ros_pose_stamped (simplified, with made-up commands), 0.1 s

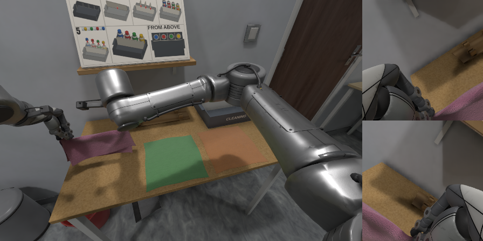R 603 79 184, 0 7 -100, 100 1 0, 0, tips 18 44 133, 26 54 136, 6 56 132, -12 52 132. L 602 272 182, 0 -7 -100, -100 -2 1, 0, tips 18 -46 132, 26 -53 136, 6 -57 132, -11 -51 132. Base. Head -15 38. Camera 139 -20 546, 76 -21 -62, -26 -97 0
right_pose: {position: {x: 0.6035, y: 0.0790, z: 0.1844}, orientation: {x: -0.704, y: -0.710, z: -0.023, w: 0.024}}
right_gripper: {position: 0.0000}
right_thumb: {thumb_x: 0.0177, thumb_y: 0.0445, thumb_z: 0.1327}
right_index: {index_x: 0.0264, index_y: 0.0536, index_z: 0.1356}
right_middle: {middle_x: 0.0059, middle_y: 0.0563, middle_z: 0.1322}
right_ring: {ring_x: -0.0115, ring_y: 0.0515, ring_z: 0.1316}
left_pose: {position: {x: 0.6023, y: 0.2725, z: 0.1820}, orientation: {x: 0.712, y: -0.701, z: 0.023, w: 0.027}}
left_gripper: {position: 0.0000}
left_thumb: {thumb_x: 0.0180, thumb_y: -0.0464, thumb_z: 0.1322}
left_index: {index_x: 0.0259, index_y: -0.0533, index_z: 0.1355}
left_middle: {middle_x: 0.0057, middle_y: -0.0574, middle_z: 0.1320}
left_ring: {ring_x: -0.0112, ring_y: -0.0514, ring_z: 0.1316}
base: {forward: 0.0000, left: 0.0000, turn_left: 0.000}
head: {pan: -0.262, tilt: 0.663}

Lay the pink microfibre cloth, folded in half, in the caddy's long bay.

right_pose: {position: {x: 0.6092, y: 0.0778, z: 0.1904}, orientation: {x: -0.704, y: -0.709, z: -0.024, w: 0.023}}
right_thumb: {thumb_x: 0.0216, thumb_y: 0.0764, thumb_z: 0.1157}
right_index: {index_x: 0.0182, index_y: 0.0305, index_z: 0.1240}
right_middle: {middle_x: 0.0058, middle_y: 0.0524, middle_z: 0.1302}
right_ring: {ring_x: -0.0115, ring_y: 0.0520, ring_z: 0.1315}
left_pose: {position: {x: 0.6083, y: 0.2722, z: 0.1878}, orientation: {x: 0.712, y: -0.701, z: 0.023, w: 0.026}}
left_thumb: {thumb_x: 0.0210, thumb_y: -0.0753, thumb_z: 0.1162}
left_index: {index_x: 0.0187, index_y: -0.0310, index_z: 0.1240}
left_middle: {middle_x: 0.0056, middle_y: -0.0537, middle_z: 0.1301}
left_ring: {ring_x: -0.0113, ring_y: -0.0514, ring_z: 0.1316}
